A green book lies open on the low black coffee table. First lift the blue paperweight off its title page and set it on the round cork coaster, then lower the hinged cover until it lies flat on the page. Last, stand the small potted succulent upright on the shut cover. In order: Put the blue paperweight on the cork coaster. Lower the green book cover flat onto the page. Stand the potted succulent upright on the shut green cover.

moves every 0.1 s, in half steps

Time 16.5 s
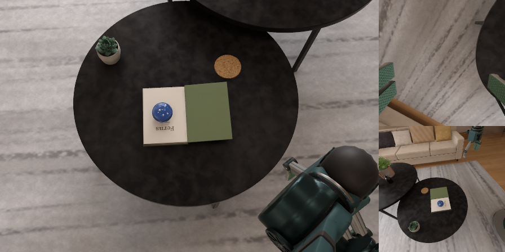C570 R573712281516599497444511582164e480530208

hold
R495504505502504502500
R486510514507512505500
R471520526513520508500
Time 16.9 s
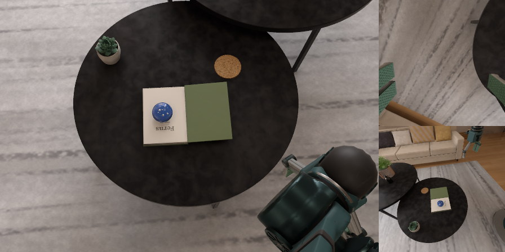C570 R570714283513599500449507586164e480531209

R457530537518530513500
R445540552521538520500
R437544560522544526496
R431548563523546530500
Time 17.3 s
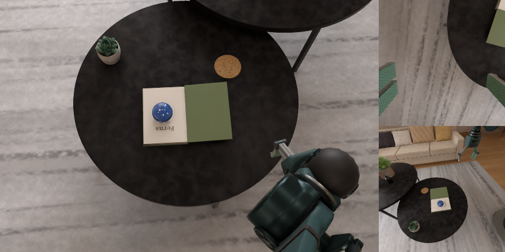C570 R558723294501599513478488597160e483534213

R428548565521546532487
R430548567519546534500
R430548567519544534480
R431550563516540535500
